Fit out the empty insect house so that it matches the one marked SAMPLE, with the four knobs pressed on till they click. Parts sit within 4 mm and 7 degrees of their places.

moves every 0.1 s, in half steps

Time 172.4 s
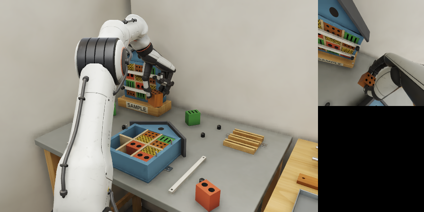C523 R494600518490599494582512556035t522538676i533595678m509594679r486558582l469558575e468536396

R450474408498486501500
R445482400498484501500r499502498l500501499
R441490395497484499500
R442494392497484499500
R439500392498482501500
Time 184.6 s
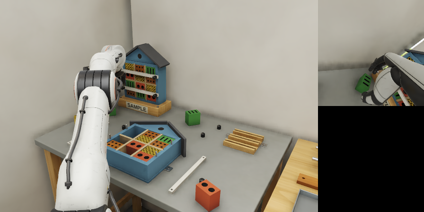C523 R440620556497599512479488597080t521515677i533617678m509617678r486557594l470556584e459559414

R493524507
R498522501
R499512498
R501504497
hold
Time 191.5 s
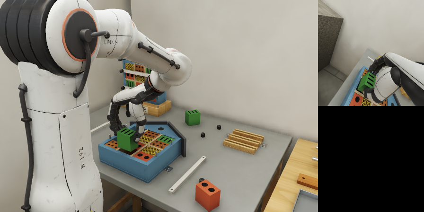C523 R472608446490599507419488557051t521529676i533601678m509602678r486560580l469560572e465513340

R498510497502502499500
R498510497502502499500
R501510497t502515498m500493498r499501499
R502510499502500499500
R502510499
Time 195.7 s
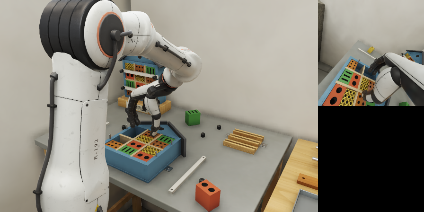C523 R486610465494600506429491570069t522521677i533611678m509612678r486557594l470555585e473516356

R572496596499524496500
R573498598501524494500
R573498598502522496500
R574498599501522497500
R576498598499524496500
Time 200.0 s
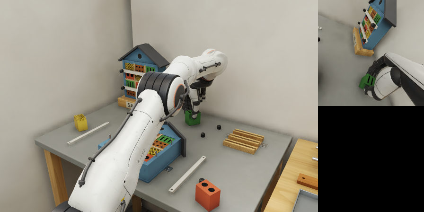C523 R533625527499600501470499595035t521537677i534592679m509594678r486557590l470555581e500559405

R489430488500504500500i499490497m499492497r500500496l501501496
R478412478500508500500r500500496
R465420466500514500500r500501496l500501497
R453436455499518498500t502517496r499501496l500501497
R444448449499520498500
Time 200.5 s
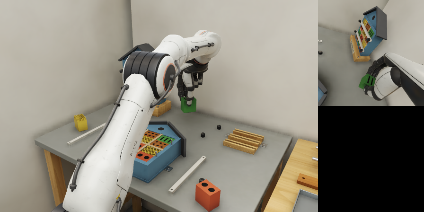C523 R526607520500600501480499598035t521537677i534592678m509594678r486558584l470557576e492542395

R438458443500522500500r499501496l500501497
R432468435498524501500
R423478429497528499500
R414486423497532499500r500502499l500501499
R409492419497532499500
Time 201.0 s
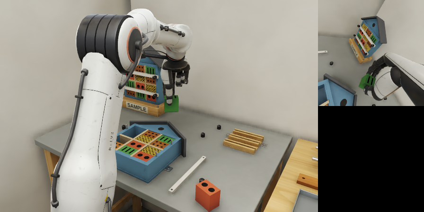C523 R506600503500600501506499600035t521537677i534592678m509594678r486559580l469559573e476521372

R407496416497532499500
R408498417497532499500r500502499
R412498419497532499500
R412500419496532501500
R409502419496534501500
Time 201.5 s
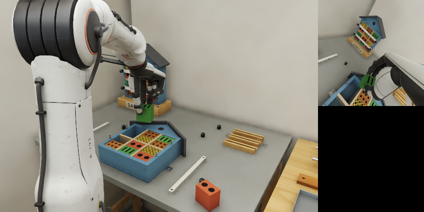C523 R481600481499600502537498593035t521537677i534592678m509594678r486561580l469559573e464514346

R415508424496532501500
R425512432496528501500
R445518450496520501500
R468524471496510501500
R487524487496504501500
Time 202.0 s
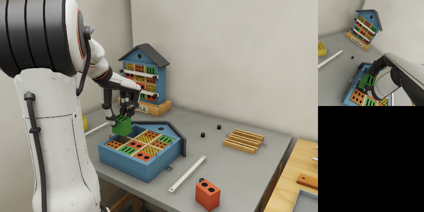C523 R463604465500600502557498582035t521537677i534592678m509594678r486561580l469559573e463513335

R498514497496502501500
hold
R502500499
hold
hold
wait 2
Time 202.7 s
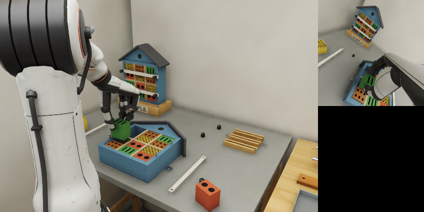C523 R463607465500600500558500582035t521537677i534592678m509594678r486561580l469559573e463513337

hold
hold
R502498499
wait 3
R500502500502502499500
R501506502502506499500
R501508502502508499500
R501508502502506499500
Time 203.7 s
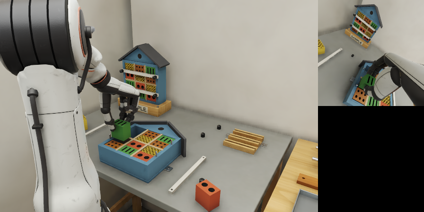C523 R463608466500600501560499580035t521537677i534592678m509594678r486561580l469559573e463513338

R502506499500504500500
R502504499
R502506499
R502510499
R502510499
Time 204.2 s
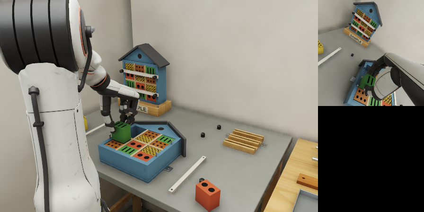C523 R463610466500600501562499579035t521537677i534592678m509594678r486561580l469559573e463513340

R502508499
R501508497
R501510497
R501510497
R502510499
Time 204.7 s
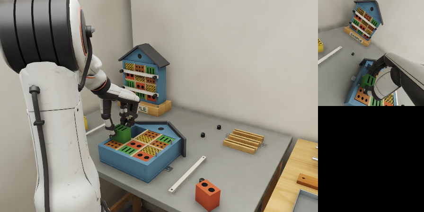C523 R463613466500600501562499579035t521537677i534592678m509594678r486561580l469559573e463513341

R502510499
R501510497
R501510497
R502510499
R502510499
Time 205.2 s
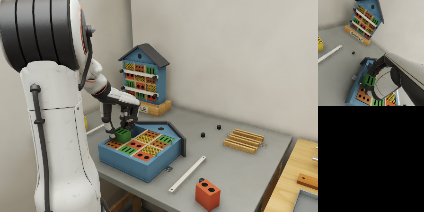C523 R463617466500600501562499579035t521537677i534592678m509594678r486561580l469559573e462513342

R501508497
R501508497
R502508499
R502504499
hold
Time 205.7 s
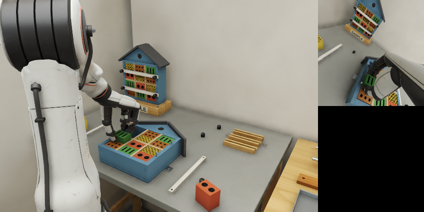C523 R463619466500600501562499579035t521537677i534592678m509594678r486561580l469559573e462513343

hold
Rt502511498i498493499m500496499
Rt500503500i500498500m500499500
Rt500499500i500501500m500501500
Rt500499500m500501500
Rt500498500i500502500m500502500
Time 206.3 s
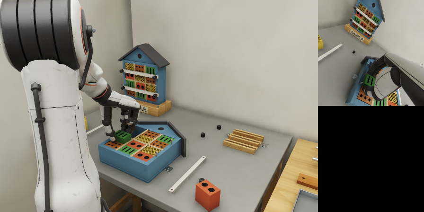C523 R463619466500600501562499579038t521535677i534593679m509595678r486561580l469559573e462513343

Rt500498500i500503500m500503500
Rt500494499i500509499m500507499r500499502l500499502
Rt500487499i500513499m500512499r500499505l500500504
Rt500489500i500512500m500511500r500498505l500499505
Rt500495500r500497509l502496506
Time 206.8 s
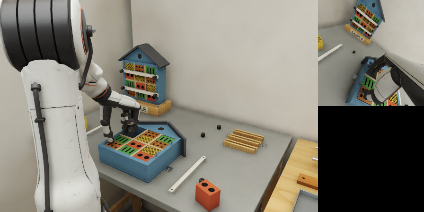C523 R463619466500600501562499579062t521524676i534606678m509607677r486560584l468559576e462513343

Rr500498507l501497507
Rr499501505
Rr500500503l500500503
Rr500500503l501500502
R501494497r500499502
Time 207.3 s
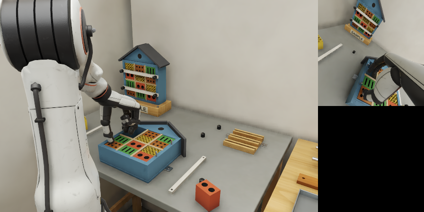C523 R463619466500600501562499579064t521523676i534609678m509609678r486558593l470555584e462513343

R504484495
R514476488500502500500r500499501
R531482472498504501500
R551492454497506502500
R568496437497508502500
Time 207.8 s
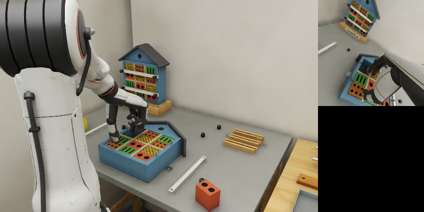C523 R471615458499600500565501576064t521523676i534609678m509609678r486557594l470555584e463513336

R581496426497510502500
R587496422497512502500
R587496422497512502500
R587498422494510502500
R588500419494510502500
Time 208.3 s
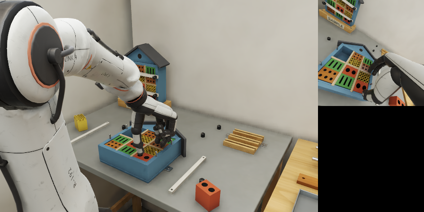C523 R494615437495600497571505570064t521523676i534609678m509609678r486557594l470555584e461515317

R588500419496512501500
R589498421496512501500
R589498421496512501500
R587500422496512501500
R587502422494510502500
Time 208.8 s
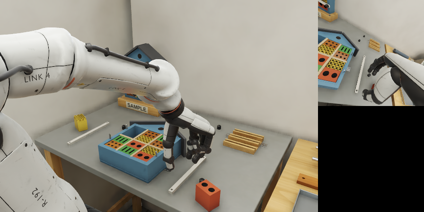C523 R517615415491600496578509562064t521523676i534609678m509609678r486557594l470555584e448519309

R584504424493510500500
R573506436494510499500
R556508450497508499500
R536516468
R518520483496502498500
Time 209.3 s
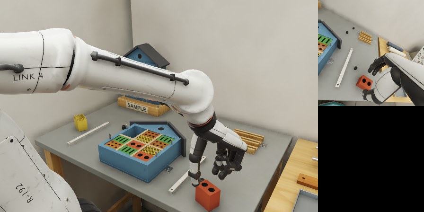C523 R532618401489599495582512556064t521523676i534609678m509609678r486557594l470555584e441518316

R506514494
R502506499
hold
hold
R502500499
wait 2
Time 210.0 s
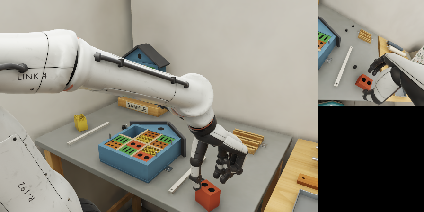C523 R532620401490599494582512556064t521523676i534609678m509609678r486557594l470555584e442518317

R500510500t500501500i499498500m500499500
R498522501500498500500t500505500i499494500m500495500
R498530501i500494500
R500534500t500505500i500494500m500495500
R502526499t500504500i500494500m500495500
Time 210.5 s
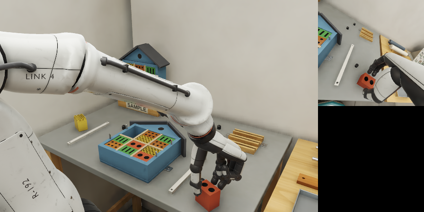C523 R532625401490599493581512557055t521528676i534603678m509605678r486557594l470555584e445517319

R502516499t500504500i500494500m500495500
Rt500504500i500494500m500495500
Rt500504500i500494500m500495500
Rt500504500i500494500m500495500
Rt500504500i500499499m500495500
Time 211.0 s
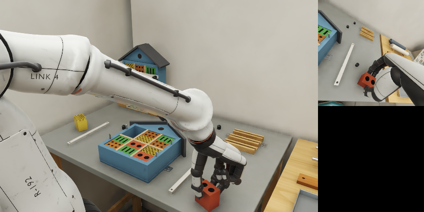C523 R532628401490599493581512557040t521534677i534594679m509596678r486557594l470555584e445516320

Rt500504500m500495500
Rt500499500m500495500
Rt500505499i500495500m500498499r500500499l500500499
Rt501511498i499492499m500496498r500500496l500501497
Rt501517496i499491498m500495497l501501496
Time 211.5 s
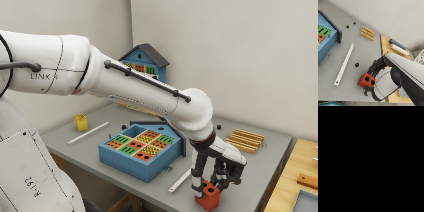C523 R532628401490599493581512557037t521534677i534592678m509593678r486557593l470556583e445516320

Rr500500496l501501496
R500500500t501516497i499492498m500493498r500500496l501501496
Ri499491498r500500496
Rr500501496l500501497
R500502500r500501496l500501497
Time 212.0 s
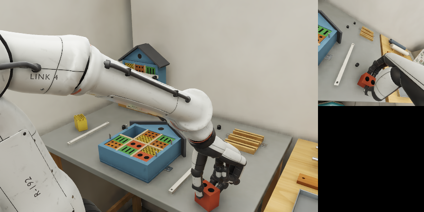C523 R532628401490599494581512557035t521536677i534592678m509593678r486557586l470557578e445516320

hold
Rr500501496l500501497
R499490498
R497472499
R496444508t502516496r499502498l500501498
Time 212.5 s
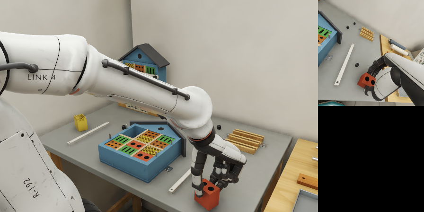C523 R532625401490599494581512557035t521536677i534592678m509593678r486558581l469559574e444517318

R488418518500498500500
R473408535500494500500
R451416557500492500500t502515497m499493497r500502499
R436432577499490503500
R428450587499488503500
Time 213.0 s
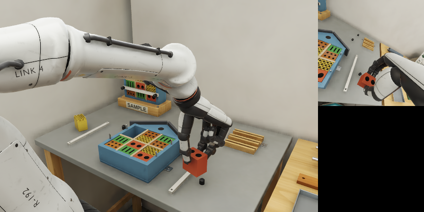C523 R522605413492599493579511561035t521536677i534592678m509593678r486561579l469560572e445519311

R424470592499486503500
R421484597501486502500
R419492598502486503500
R418498596502486503500
R420500595502486503500
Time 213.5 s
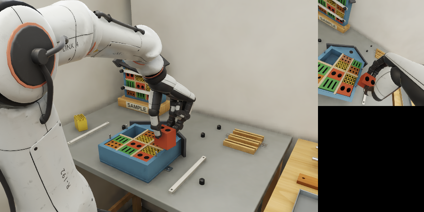C523 R501600439493599491571512570035t521536677i534592678m509593678r486561579l469560572e459515320

R418500596502486503500
R420500595502486503500
R420504595504486502500
R423508590504488502500
R431512580502488503500
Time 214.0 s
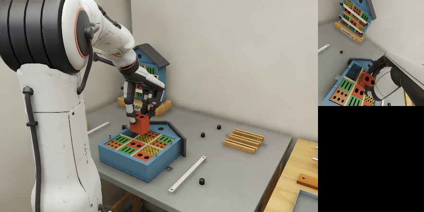C523 R480602465494599490561512578035t521536677i534592678m509593678r486561579l469560572e464513342

R449518561502490503500
R469524536
R486520514504498502500
R496510505
R500504500
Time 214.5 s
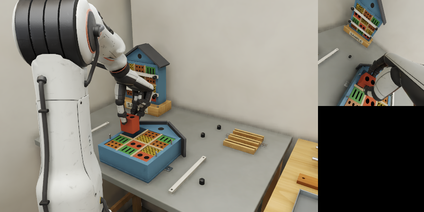C523 R472607475493599490557512581035t521536677i534592678m509593678r486561579l469560572e463514351

hold
hold
hold
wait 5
R502496496
hold
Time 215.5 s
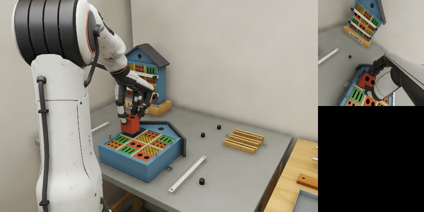C523 R472607475493599490557512581035t521536677i534592678m509593678r486561579l469560572e463514351

R501498497
hold
hold
R502500499503500501500
R504506499503502501500
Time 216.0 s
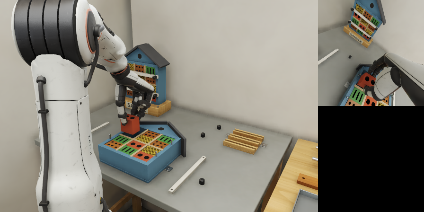C523 R472608475493599491558511581035t521536677i534592678m509593678r486561579l469560572e463514351

R504508499
R502504499
R501502497501500502500
R501504497
R502508499
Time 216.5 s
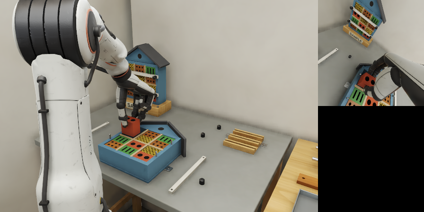C523 R472610475492599492558511581035t521536677i534592678m509593678r486561579l469560572e463514351

R502508499
R501508497
R499508496
R499510496
R498508497
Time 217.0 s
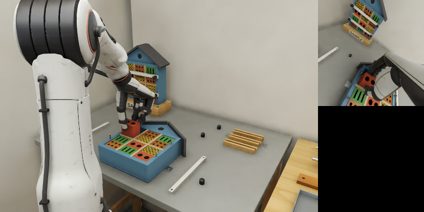C523 R472613475492599492558511581035t521536677i534592678m509593678r486561579l469560572e463514352

R498508497
R499508496
R501508497
R501508497
R501508497
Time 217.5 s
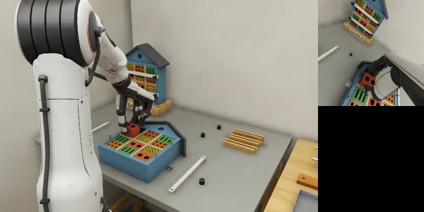C523 R472616474492599492558511581035t521536677i534592678m509593678r486561579l469560572e463515352

R501508497
R501508497
R501508497
R501508497
R502508499
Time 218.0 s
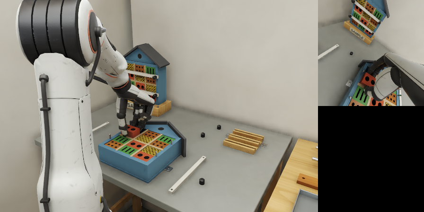C523 R472619474492599492558511581035t521536677i534592678m509593678r486561579l469560572e463515353

R502508499
Ri498490497m500494498
hold
hold
Rt501510498i499494499m500496499
Rt500502500i500499500m500499500
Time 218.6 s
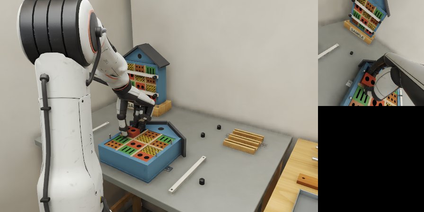C523 R472620474492599492558512581036t521536677i533593678m509593678r486561579l469560572e463515354

Rt500499500i500501500m500501500
Rt500498500i500501500m500501500
Rt500498500i500502500m500502500
Rt500498500i500502500m500502500
Rt500494500i500509500m500508500r500499502l500499502
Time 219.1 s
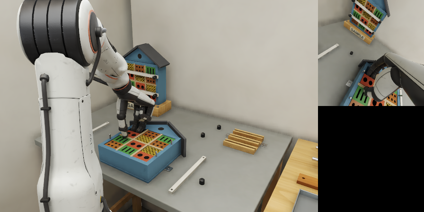C523 R472620474492599492558511581042t521533677i534596678m509596678r486561579l469560572e463515354

Rt500489500i500513500m500513500r500495505l501496504
Rt500485500i500517500m500516500r500499507l500498506
Rt500486500i500515500m500515500r500499505l501497505
Rt500493500r499502506l501499507
Rm500509500r499501505l501499506
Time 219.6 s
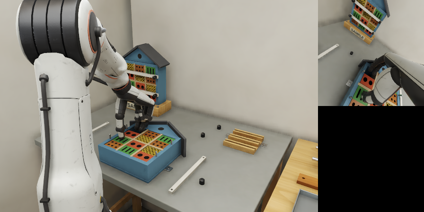C523 R472620474492599492558511581077t521516677i533616679m509612678r486559589l469555581e463515354

Rm500508500r500501504l501500505
R502500499i500501499m500509500r500499502
R502500499500500500500m500509500r500499501
Rm500509501r500499501
Rm500509501r500499501
R503500501r500499501
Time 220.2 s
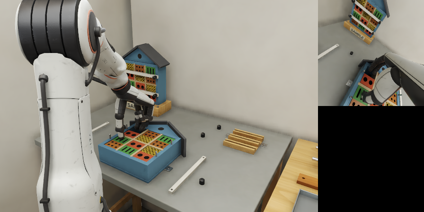C523 R472620474492599492558511581079t521516677i534617678m509615677r486559592l470555584e463515353

R503494501m500509502r500499501
R499478503500498500500m500510502r500499501
R488466511500492500500
R461464528502478499500m500502500
R433470548502464499500m500494499
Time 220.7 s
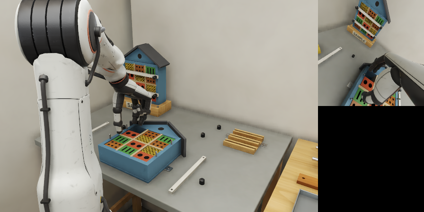C523 R468614478494599492552510585084t521516677i533617678m509625679r486557594l470555584e463515354

R412482559503452498500m500493499
R403490568506446498500
R400496570507446500500
R400498570507446503500m500499500
R403498568507446503500
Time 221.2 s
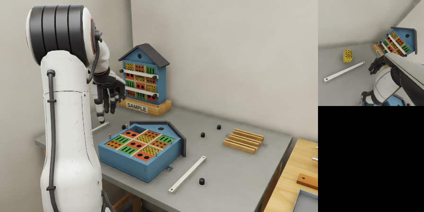C523 R443612496500600493506507600080t521516677i533617678m509618678r486557594l470555584e459519368

R402498569508446504500
R402500569508446504500
R403504568509448506500
R413510561509454506500
R431518549506462506500
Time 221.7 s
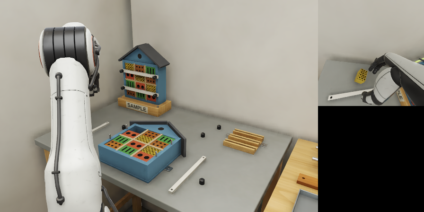C523 R417613515502600498457503590080t521516677i533617678m509617678r486557594l470555584e453531389

R457528529504476507500
R482530512503490505500
R497518502
R499508498
hold
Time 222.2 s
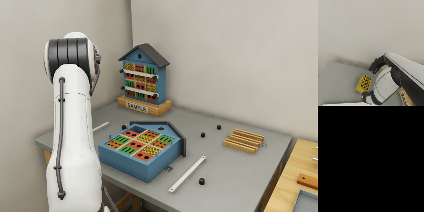C523 R411619520500600499447501585080t521516677i534617678m509617678r486557594l470555584e452536395

hold
hold
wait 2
R502508499t500503500i500496501m500496500
R503520498501498502500t500504500i500495501m500495500
R502530496t500504500i500495500m500495500
